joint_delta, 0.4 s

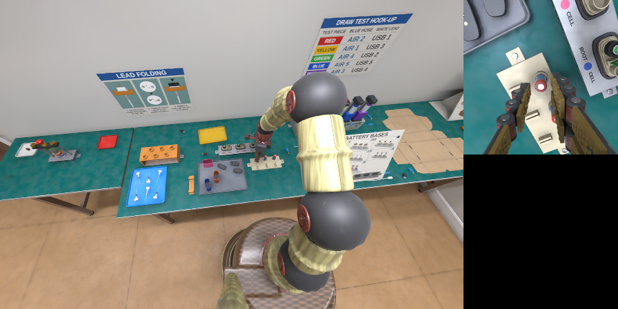R joints -5 20 37 95 0 27 110, 547 42 55, 0 0 -100, 97 -26 0, 28. Torso joints 255. Base. Camera 46 193 930, 51 0 -86, 1 -100 0

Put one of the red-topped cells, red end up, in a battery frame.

R500505503498499493501480 B500500500
